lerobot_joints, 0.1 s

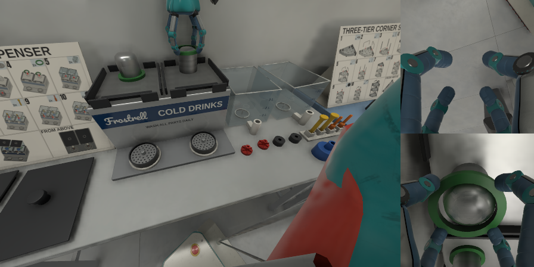R joints 80 60 -83 84 95 -78 -72, 526 -316 979, 0 0 -100, -36 93 0, 73, tips 0 -44 123, 44 0 123, 0 42 123, -42 0 123. L joints 92 105 -121 135 -99 56 -44, 272 428 943, 1 0 -100, 0 -100 0, 45, tips 0 30 123, 29 0 123, 0 -29 123, -29 0 123. Torso joints 502. Base. Head -40 47. Camera 138 -51 1096, 52 -44 -73, -64 -77 0
{"right_j1.pos": 79.8, "right_j2.pos": 60.1, "right_j3.pos": -82.9, "right_j4.pos": 84.0, "right_j5.pos": 95.2, "right_j6.pos": -77.7, "right_j7.pos": -71.6, "right_grip.pos": 58, "right_thumb_x.pos": 0.0, "right_thumb_y.pos": -43.7, "right_thumb_z.pos": 123.0, "right_index_x.pos": 43.8, "right_index_y.pos": 0.0, "right_index_z.pos": 123.1, "right_middle_x.pos": 0.0, "right_middle_y.pos": 42.4, "right_middle_z.pos": 123.1, "right_ring_x.pos": -42.3, "right_ring_y.pos": 0.0, "right_ring_z.pos": 123.1, "left_j1.pos": 92.3, "left_j2.pos": 104.9, "left_j3.pos": -121.0, "left_j4.pos": 134.8, "left_j5.pos": -99.2, "left_j6.pos": 56.5, "left_j7.pos": -44.4, "left_grip.pos": 36, "left_thumb_x.pos": 0.0, "left_thumb_y.pos": 29.6, "left_thumb_z.pos": 123.2, "left_index_x.pos": 29.1, "left_index_y.pos": 0.0, "left_index_z.pos": 122.9, "left_middle_x.pos": 0.0, "left_middle_y.pos": -29.1, "left_middle_z.pos": 122.9, "left_ring_x.pos": -29.1, "left_ring_y.pos": 0.0, "left_ring_z.pos": 122.9, "t1.pos": 502.4, "forward.pos": 0.0, "left.pos": 0.0, "turn_left.pos": 0.0, "pan.pos": -39.7, "tilt.pos": 47.0}

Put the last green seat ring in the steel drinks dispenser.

{"right_j1.pos": 78.4, "right_j2.pos": 59.1, "right_j3.pos": -83.1, "right_j4.pos": 83.0, "right_j5.pos": 94.3, "right_j6.pos": -76.4, "right_j7.pos": -71.9, "right_grip.pos": 46, "right_thumb_x.pos": 0.0, "right_thumb_y.pos": -34.0, "right_thumb_z.pos": 122.0, "right_index_x.pos": 29.8, "right_index_y.pos": 2.0, "right_index_z.pos": 121.1, "right_middle_x.pos": 0.0, "right_middle_y.pos": 29.9, "right_middle_z.pos": 121.2, "right_ring_x.pos": -29.3, "right_ring_y.pos": 2.0, "right_ring_z.pos": 121.1, "left_j1.pos": 92.4, "left_j2.pos": 104.7, "left_j3.pos": -121.0, "left_j4.pos": 134.6, "left_j5.pos": -99.1, "left_j6.pos": 56.5, "left_j7.pos": -44.4, "left_grip.pos": 37, "left_thumb_x.pos": 0.0, "left_thumb_y.pos": 29.5, "left_thumb_z.pos": 123.2, "left_index_x.pos": 29.7, "left_index_y.pos": 0.0, "left_index_z.pos": 122.6, "left_middle_x.pos": 0.0, "left_middle_y.pos": -29.6, "left_middle_z.pos": 122.6, "left_ring_x.pos": -29.6, "left_ring_y.pos": 0.0, "left_ring_z.pos": 122.6, "t1.pos": 502.4, "forward.pos": 0.0, "left.pos": 0.0, "turn_left.pos": 0.0, "pan.pos": -39.7, "tilt.pos": 46.9}
